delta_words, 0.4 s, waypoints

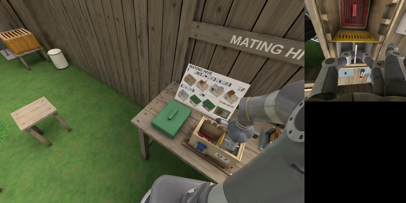R 413 624 292, 18 98 0, 60 -11 79, 0, tips 0 -12 175, 30 101 174, 0 10 177, -30 97 176. Base. Head 9 47. Camera 1566, 0 73 68, 100 0 0

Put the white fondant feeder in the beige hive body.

R left 1 down 19 near 1 tipaway 0t500510496i500506495m500484493r500500500 E500499
